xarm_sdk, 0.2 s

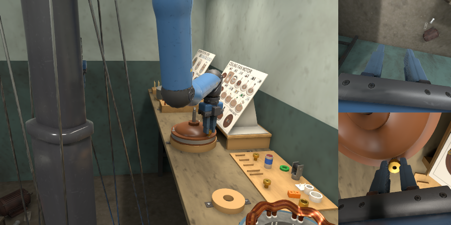R 476 -195 85, 0 0 -100, 88 -48 0, 23. L 348 458 216, 19 18 -97, -67 74 1, 40. Base. Camera -520 -591 515, 81 49 -32, 52 -85 2
right.set_servo_cartesian([476.1, -194.9, 85.4, -180.0, 0.2, 61.5])
right.set_gripper_position(205)
left.set_servo_cartesian([348.0, 457.9, 216.4, 179.7, 14.8, -137.7])
left.set_gripper_position(360)
base.move(0.0, 0.0, 0.0)

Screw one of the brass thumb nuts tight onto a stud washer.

right.set_servo_cartesian([474.1, -194.1, 86.8, -179.9, 0.2, 34.0])
right.set_gripper_position(295)
left.set_servo_cartesian([347.4, 457.8, 216.7, 179.6, 14.8, -137.7])
base.move(-0.1, 0.1, 0.0)
